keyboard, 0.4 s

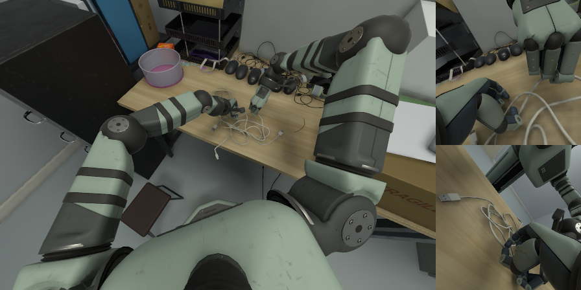R 162 493 424, -10 99 4, -56 -2 -83, 0, tips 14 33 91, 16 45 92, 5 38 53, -9 36 47. L 89 525 448, 45 89 -2, -12 4 -99, 11, tips 15 -23 90, 15 -57 91, 5 -37 63, -8 -33 55. Camera 1282, 0 88 47, 100 0 0

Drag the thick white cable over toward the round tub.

L> x6 thumb 0 -4 0 index 0 5 0
